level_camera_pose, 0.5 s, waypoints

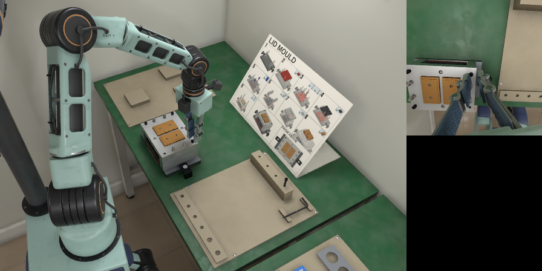R -18 935 879, 0 100 -1, 73 0 -68, 16. Base. Camera 1059, 1 73 68, 100 -1 0
R496734470500600499573500432016 B500500500

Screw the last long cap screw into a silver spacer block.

R515731460499600499600501497016
